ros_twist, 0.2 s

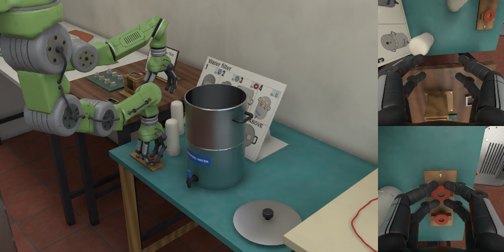R 463 64 26, -1 0 -100, -99 -14 1, 8, tips 19 -12 146, 18 13 145, -18 12 145, -18 -10 145. L 609 241 193, 0 0 -100, -100 -2 0, 57, tips 18 37 146, 18 -36 146, -18 -37 147, -18 36 146. Base. Camera -124 -1166 886, 46 75 -47, 85 -53 -3

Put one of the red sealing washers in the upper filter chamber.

right_twist: {linear: {x: 0.000, y: 0.000, z: 0.007}, angular: {x: 0.00, y: 0.00, z: 0.00}}
right_gripper: {position: 0.000}
right_thumb: {thumb_x: -0.004, thumb_y: -0.006, thumb_z: 0.003}
right_index: {index_x: 0.000, index_y: 0.006, index_z: 0.007}
right_middle: {middle_x: 0.000, middle_y: 0.006, middle_z: 0.002}
right_ring: {ring_x: 0.000, ring_y: -0.008, ring_z: 0.008}
left_twist: {linear: {x: 0.000, y: 0.000, z: 0.000}, angular: {x: 0.00, y: 0.00, z: 0.00}}
left_gripper: {position: 0.058}
left_thumb: {thumb_x: 0.000, thumb_y: 0.000, thumb_z: 0.000}
left_index: {index_x: 0.000, index_y: 0.000, index_z: 0.000}
left_middle: {middle_x: 0.000, middle_y: 0.000, middle_z: 0.000}
left_ring: {ring_x: 0.000, ring_y: 0.000, ring_z: 0.000}
cmd_vel: {linear: {x: 0.000, y: 0.000}, angular: {z: 0.00}}
